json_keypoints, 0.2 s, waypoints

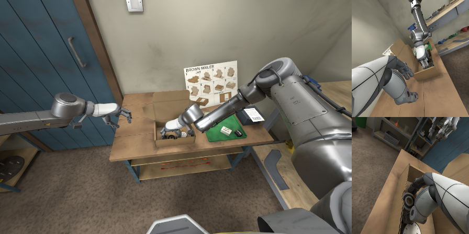R 584 -63 22, 0 0 -100, 29 96 0, 63, tips 12 11 134, 26 90 136, 7 91 135, -11 43 71. L 606 178 176, 8 -25 -97, -30 92 -26, 46, tips 14 -20 134, 26 -82 135, 7 -82 135, -11 -43 72. Base. Head -9 46. Camera 136 -12 668, 68 -12 -72, -16 -99 0
{"right": {"points": [584.0, -63.1, 141.6, 571.4, -102.6, 21.5, 595.7, -22.7, 21.7], "thumb": [12.1, 10.9, 133.8], "index": [25.6, 90.2, 135.6], "middle": [7.3, 91.0, 135.4], "ring": [-10.6, 43.0, 71.1]}, "left": {"points": [596.6, 208.4, 291.6, 595.9, 208.5, 167.2, 615.5, 148.3, 184.3], "thumb": [13.6, -20.1, 134.0], "index": [25.7, -81.6, 135.1], "middle": [7.1, -82.1, 135.3], "ring": [-10.9, -43.4, 71.6]}, "base": [0.0, 0.0, 0.000], "head": [-0.165, 0.799]}

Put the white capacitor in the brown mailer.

{"right": {"points": [585.0, -63.6, 164.1, 572.3, -103.3, 44.0, 596.8, -23.0, 44.2], "thumb": [12.2, 11.2, 133.8], "middle": [7.2, 91.2, 135.4], "ring": [-10.6, 43.0, 71.2]}, "left": {"points": [596.8, 208.3, 291.5, 596.0, 208.6, 167.1, 615.7, 148.2, 184.2], "thumb": [13.4, -19.9, 134.0], "index": [25.7, -81.7, 135.1], "middle": [6.7, -81.9, 135.2], "ring": [-11.1, -43.4, 71.7]}}
